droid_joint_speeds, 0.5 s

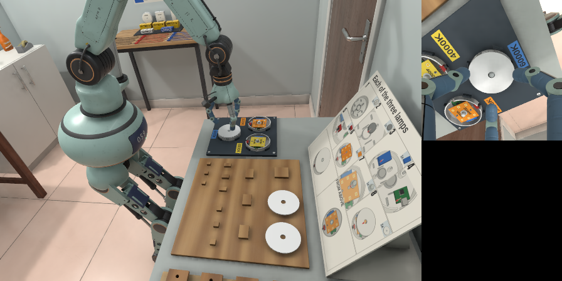R joints 0 25 117 0 30 -120, 412 3 70, 0 0 -100, -51 86 0, 64, tips 0 -41 147, 35 20 146, -34 19 146. Torso joints 264. Base. Camera 596 -784 617, -25 75 -61, 97 20 -14

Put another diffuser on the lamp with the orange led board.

[0.01, -0.04, -0.01, 0.00, 0.05, 0.00, 0.52, 0.000, -0.009, -0.002, 0.010, 0.006, 0.000, -0.010, 0.006, 0.000, 0.000, 0.000, 0.000, 0.000]
